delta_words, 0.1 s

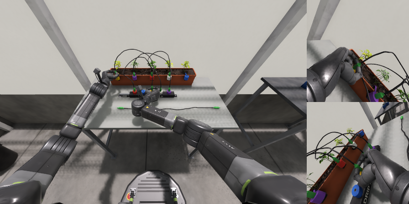R -9 466 541, -16 27 95, 99 0 16, 2, tips 18 34 106, 19 57 108, 6 45 62, -10 43 56, -22 42 51. L -254 402 629, 63 19 76, 77 -1 -64, 2, tips 17 -34 106, 19 -56 108, 6 -45 62, -10 -44 55, -22 -42 50. Base. Head 0 45. Camera 533, 0 75 66, 100 0 0

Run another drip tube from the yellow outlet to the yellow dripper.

R left 1 down 8 near 1 tipaway 0 close 2t501516493i504482486m500500500r500500500l500500500 L down 11 tipaway 0 close 2t503483491i505521483m500500499r500501500l500499499 B500500500
